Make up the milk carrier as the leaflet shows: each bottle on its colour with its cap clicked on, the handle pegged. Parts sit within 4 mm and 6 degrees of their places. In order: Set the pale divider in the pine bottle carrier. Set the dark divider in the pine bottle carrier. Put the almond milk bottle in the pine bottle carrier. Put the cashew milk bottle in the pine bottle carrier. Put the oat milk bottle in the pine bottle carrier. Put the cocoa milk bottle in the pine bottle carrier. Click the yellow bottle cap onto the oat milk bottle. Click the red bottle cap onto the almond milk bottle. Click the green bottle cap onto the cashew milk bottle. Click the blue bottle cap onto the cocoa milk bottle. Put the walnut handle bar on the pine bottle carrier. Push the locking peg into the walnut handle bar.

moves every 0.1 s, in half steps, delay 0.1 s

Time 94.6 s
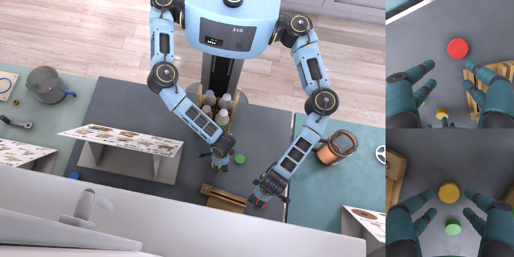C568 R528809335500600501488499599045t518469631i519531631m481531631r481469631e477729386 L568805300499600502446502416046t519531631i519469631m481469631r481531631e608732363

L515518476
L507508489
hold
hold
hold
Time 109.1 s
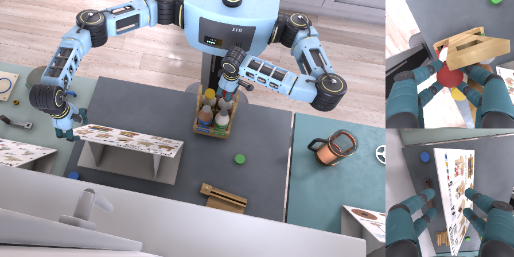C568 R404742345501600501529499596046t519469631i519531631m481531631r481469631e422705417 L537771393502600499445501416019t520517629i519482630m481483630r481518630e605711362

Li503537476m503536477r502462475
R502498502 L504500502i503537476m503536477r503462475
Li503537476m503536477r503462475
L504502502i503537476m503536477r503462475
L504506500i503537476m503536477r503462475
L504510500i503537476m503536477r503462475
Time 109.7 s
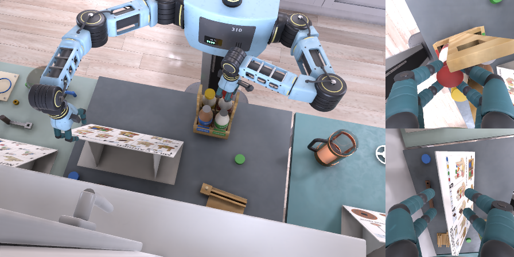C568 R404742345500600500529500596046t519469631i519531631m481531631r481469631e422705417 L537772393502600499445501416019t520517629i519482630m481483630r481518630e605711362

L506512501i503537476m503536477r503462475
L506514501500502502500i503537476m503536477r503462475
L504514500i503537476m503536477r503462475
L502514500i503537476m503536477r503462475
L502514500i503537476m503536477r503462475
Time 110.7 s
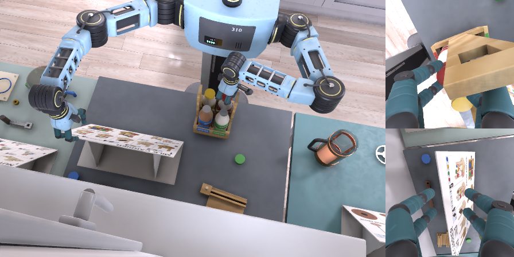C568 R404742345500600500529500596046t519469631i519531631m481531631r481469631e422705417 L537778393501600500445500417019t520517629i519482630m481483629r481518630e606714362

L504514502i503537476m503536477r503462475
L504518502i503537477m503535478r503462476
L504522500i503537476m503535478r503462475
L502498500t499477489i500536478r500463477
hold
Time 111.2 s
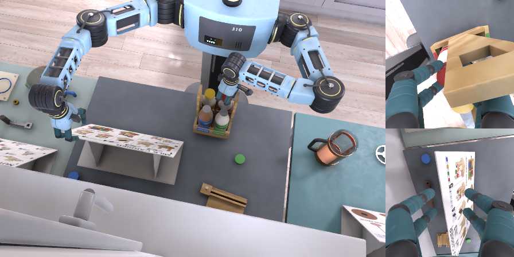C568 R404742345500600500529500596046t519469631i519531631m481531631r481469631e422705417 L537778393501600499445500417018t520517629i519483629m481484629r481518630e606715362

hold
hold
hold
hold
R520496504500494500500 Lt499485494i500526488m500525488r500474488
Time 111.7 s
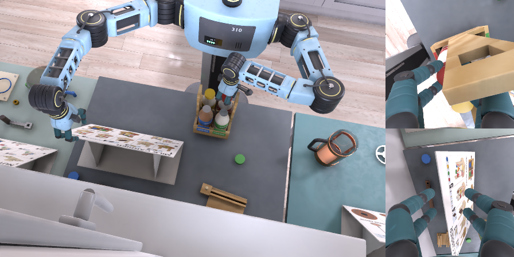C568 R404742345500600500529500596046t519469631i519531631m481531631r481469631e422705417 L537778393501600500445500417018t521517629i519482630m481484629r481518630e606715362

R538496506500488500500 Lt500496499i500506498m500506498r500493498
R567492512500478500500 Lt500502500i500499500m500499500r500501500
R591490515500472500500 Lt500503500i500497500m500497500r500503500
R611488517500464500500 Lt499507500i500494500m500493500r500507500
R621486518500460500500 Lt499510501i500491500m500490500r500509500
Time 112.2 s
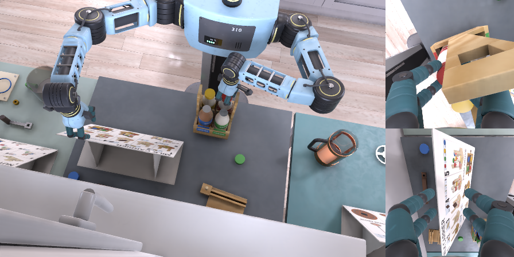C568 R415741346499600500517500599046t519469631i519531631m481531631r481469631e420705420 L537778393501600500445500417025t521520629i519479630m481481630r481521630e606715362

R621486518500460498500 Lt498510502i500491501m500489501r500509501
R613486517500464498500 L504496502t498505502i500495501m500494501r500504501
R599490516500468498500 L504482502t499501501m500498501
R581492512500474498500 L502464502
R561492509500480498500 L502434502
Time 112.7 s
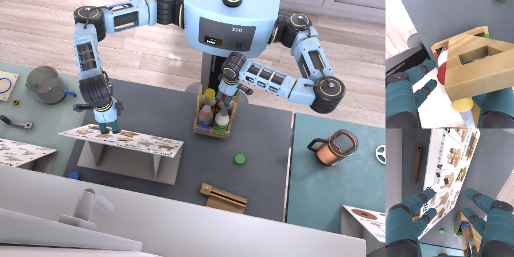C568 R439739350499600500489500599046t519469631i519531631m481531631r481469631e419704421 L538775393501600499445500417043t519529631i519470631m481471631r481529631e606714362

R543494507500486498500 L500410502t500502500i500499500m500498500r500502500
R526496505 L502388500500498500500
L501382492500496500500
L498398464500486500500i500499500
L496428429502474500500
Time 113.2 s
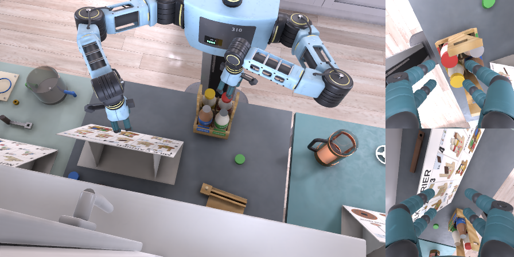C568 R444738350500600500483500599046t519469631i519531631m481531631r481469631e420704420 L537754391501600499447500415045t519531631i519470631m481469631r481531631e608704364

L500462397502462500500
L508488380500456500500
L519512377498456500500
L526532384498458500500
L530562401498462500500
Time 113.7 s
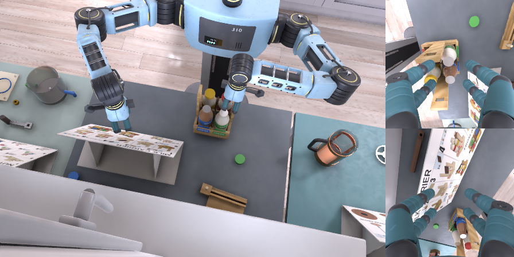C568 R444738350500600500483500599046t519469631i519531631m481531631r481469631e420704420 L539752368501600501473501404046t519531631i519469631m481469631r481531631e614706365

L530588419498468500500e528536503
L528608435498474500500
L526616447498478500500
L528620453498480502500
L527622455496480502500
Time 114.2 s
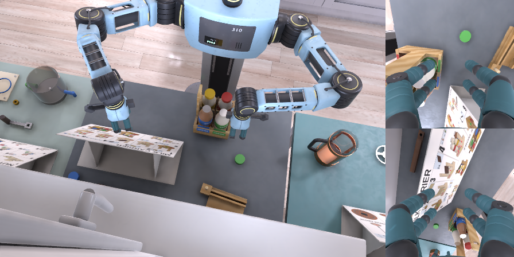C568 R444738350500600500483500599046t519469631i519531631m481531631r481469631e420704420 L544772353501600501492501400046t519531631i519469631m481469631r481531631e619715366

L531622457496480502500
L531622457498482500500
L531616461498482500500
L531608463498484500500
L528592471498486502500
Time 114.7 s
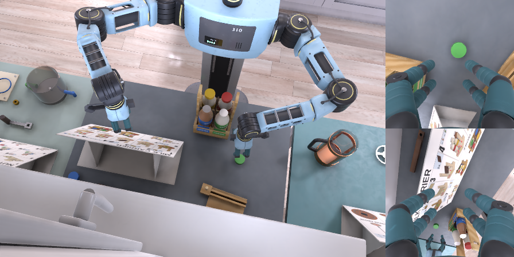C568 R445738350500600500483500599046t519469631i519531631m481531631r481469631e420704420 L550797344501600501506501400046t519531631i519469631m481469631r481531631e621726366

L523576477498488502500
L518556484498490502500
L513540489e496510500
L509522495498496500500
L504510498
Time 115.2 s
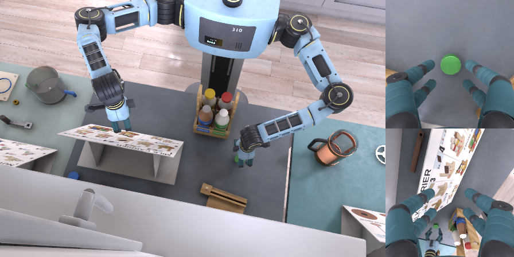C568 R445738350500600500483500599046t519469631i519531631m481531631r481469631e420704420 L553809340500600501512501401046t519531631i519469631m481469631r481531631e621730367

hold
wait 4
R504498502 L502500500
hold
hold
hold
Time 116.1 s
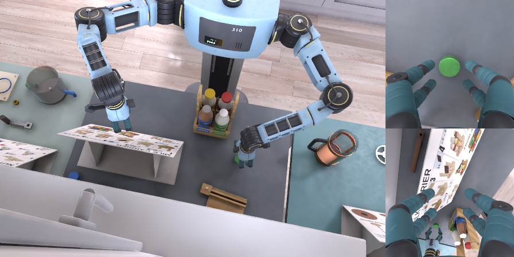C568 R445738350500600500483500599046t519469631i519531631m481531631r481469631e420704420 L554810340500600500513500401046t519531631i519469631m481469631r481531631e621730367

hold
L500510502
L500524502
L500536504500502500500
L500540504i500501500r500499500
L498536504t500494499i500508499m500508499r500492499
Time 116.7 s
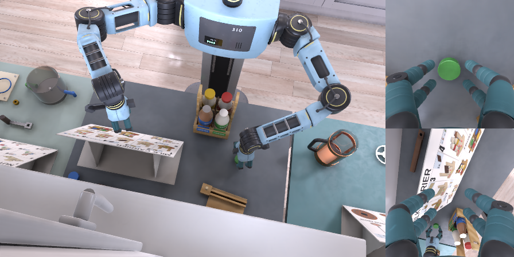C568 R445738350500600500483500599046t519469631i519531631m481531631r481469631e420704420 L553815340500600500512500401046t519531631i519469631m481469631r481531631e620732367

L498528502t500497500i500503500m500503500r500497500
L500516502t500493499i500511498m500511498r500489498
Lt500501500i500499500m500499500r500501500
hold
Lt500495501i500504501m500504501r500497501
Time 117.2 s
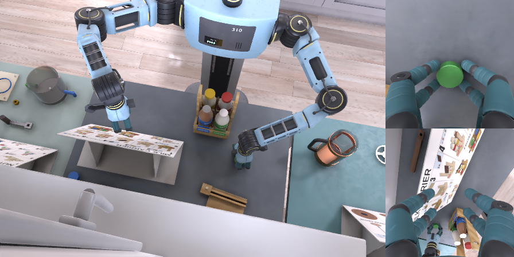C568 R445738350500600500483500599046t519469631i519531631m481531631r481469631e420704420 L553818340500600500512500401036t519527631i519475630m481474630r481525631e619734366

Lt500489501i500510501m500510501r500490501
Lt500488500m500511500
Lt500490496i500515494m500515495r500484494
Lt500482491i500530484m500529485r500470484
Lt499478488i500536478m500535479r500464478
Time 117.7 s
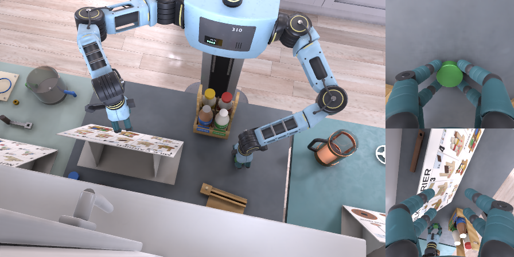C568 R445738350500600500483500599046t519469631i519531631m481531631r481469631e420704420 L553818340500600500512500401020t519518630i519482631m481481631r481519631e619734366

Lt499478489i500536478m500535479r500464478
Lt499477488i500537476m500536477r500463476
Li500538476m500537477r500462476
hold
Lt499478489
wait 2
L500480504
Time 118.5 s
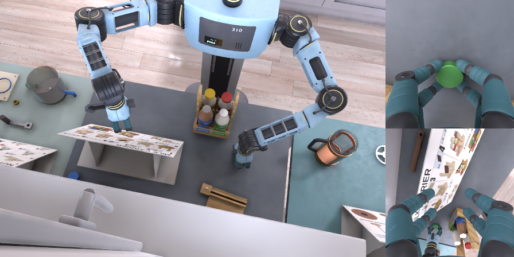C568 R445738350500600500483500599046t519469631i519531631m481531631r481469631e420704420 L553818340500600500512500401018t520516629i519482630m481482630r481518630e619734366

L495458505
L486426512
L477404521
L468386530
L462376536
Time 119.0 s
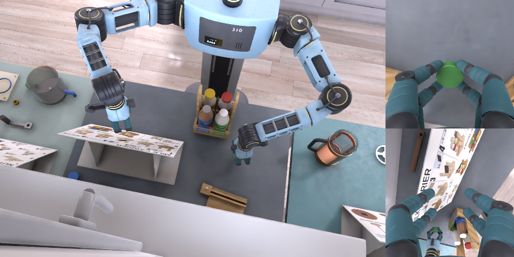C568 R445738350500600500483500599046t519469631i519531631m481531631r481469631e420704420 L550804343500600500512500401018t520516629i519482630m481482630r481518630e620728366

L459372539e483446488
Re502494498 L459370541
L459370543
L460370546504500500500
L462372548
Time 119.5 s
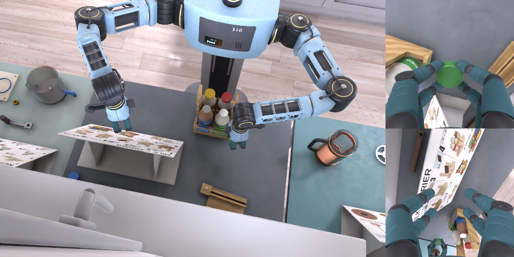C568 R445738350500600500483500599046t519469631i519531631m481531631r481469631e420703420 L541777351500600500512500401018t520516629i519482630m481483630r481518630e617717364

L461376554
L458384566
L458398580t498479490i501538475m501537476r501462476
L470428597504500498500
L486466605
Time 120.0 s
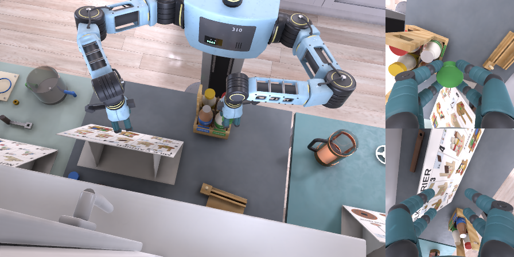C568 R445738350500600500483500599046t519469631i519531631m481531631r481469631e420703420 L533754365500600500512500401018t520517629i519482630m481482630r481518630e609707364

L498524582
L504570549
L506594521
L503588508
L504568504
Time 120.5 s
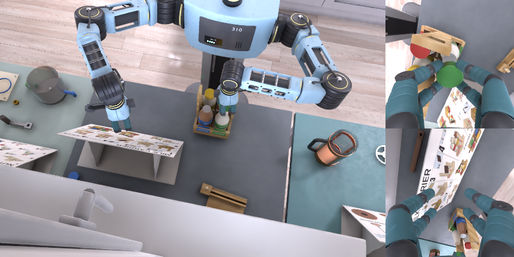C568 R445738350500600500483500599046t519469631i519531631m481531631r481469631e420703420 L533764375501600502512502401018t520517629i519482630m481482630r481518630e608709363

L502546504
L502526504
hold
hold
hold
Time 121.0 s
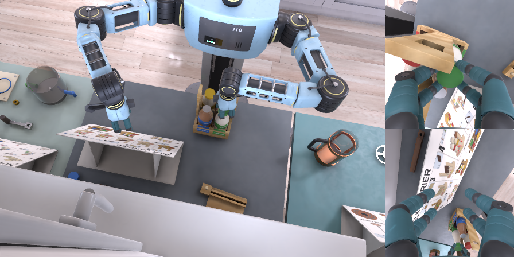C568 R445738350500600500483500599046t519469631i519531631m481531631r481469631e420703420 L533772375500600502512502401018t520517629i519482630m481482630r481518630e608714362

L502498500
Li501538475m501537476r501462475
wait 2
L504504502
L506508503
L506512503t498479491i501538475m501537476r501462475
L504514500502500502500i501538475m501537476r501462475
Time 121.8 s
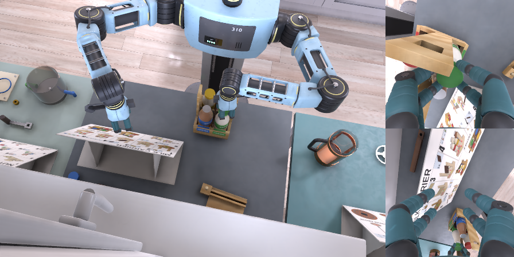C568 R445738350500600500483500599046t519469631i519531631m481531631r481469631e420703420 L533773375500600502512502401018t520517629i519483630m481482630r481518630e608714362

L504514500i501538475m501537476r501462475
L502514502i501538475m501537476r501462475
L502514502i501538475m501537476r501462475
L502514502i501538475m501537476r501462475
L502514502i501538475m501537476r501462475
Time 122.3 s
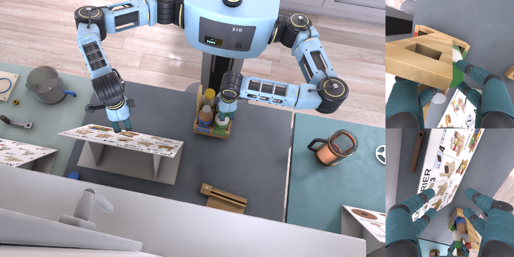C568 R445738350500600500483500599046t519469631i519531631m481531631r481469631e420703420 L533776375499600503512503401018t519517630i519483630m481483630r481518630e609716362

L502514502i501538475m501537476r501462475
L502514502i501538475m501537476r501462475
L502514502i501538475m501537476r501462475
L502514502i501538475m501537476r501462475
L502518502i501538475m501537476r501462475
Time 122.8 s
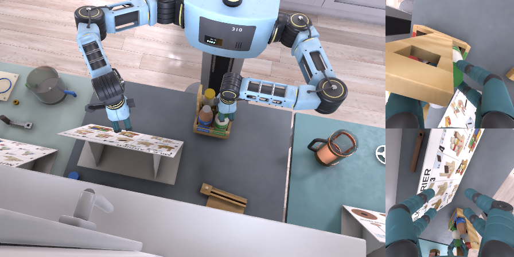C568 R445738350500600500483500599046t519469631i519531631m481531631r481469631e420703420 L533778375499600503512503401018t519517630i519483630m481483630r481518630e609717362

R502500500 L502522500i501537475m501536476r501462475
L502524500i501537475m502536476r502462475
L502500500t499477488i500537477m500536478r500462477
hold
hold
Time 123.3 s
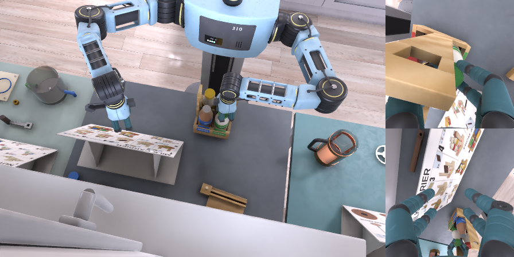C568 R445738350500600500483500599046t519469631i519531631m481531631r481469631e420703420 L533778376499600502512503401018t520517629i519483630m481483629r481518630e609717362

L502500500500500500500
hold
hold
L502502502t499487495i500523490m500522490r500477490
Lt500499499i500502499m500502499r500498499
Lt500502500i500498500m500498500r500502500
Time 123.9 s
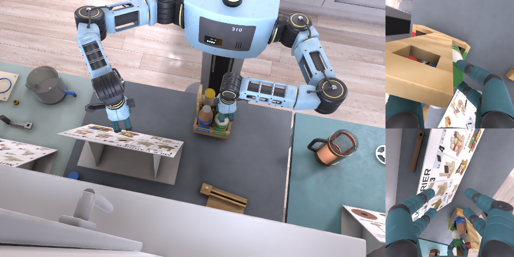C568 R445738350500600500483500599046t519469631i519531631m481531631r481469631e420703420 L533778375499600503512503401019t520517629i519482630m481482630r481518630e609717362

Lt500504500i500497500m500497500r500504500
Lt499508501i500493500m500493500r500508500
Lt499510501i500491500m500491500r500509500
Li500491501m500491501r500507501
Lt499504501i500496501m500496501
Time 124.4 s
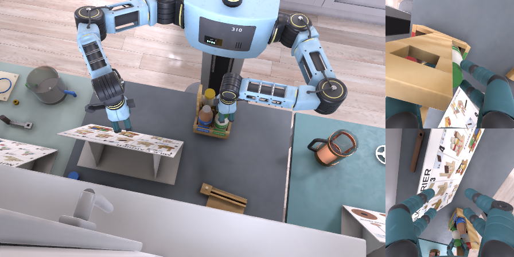C568 R445738350500600500483500599046t519469631i519531631m481531631r481469631e420703420 L533778375499600503512503401038t519527630i519473630m481473630r481527630e609717362

Lr500501501
hold
L502498502
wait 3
L502492502
L502476502
L502450502
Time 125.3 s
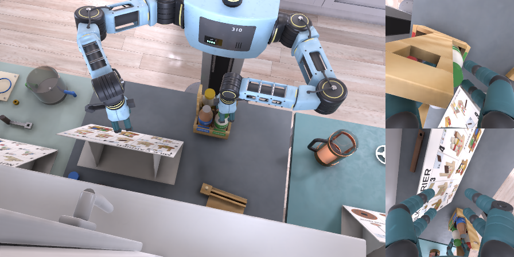C568 R445738350500600500483500599046t519469631i519531631m481531631r481469631e420703420 L533777375499600503512503401043t518529631i519471631m481471631r481529631e609717362

L502420500
L504394500
L504378498500502498500
L520384486500506498500
L545414459500512498500
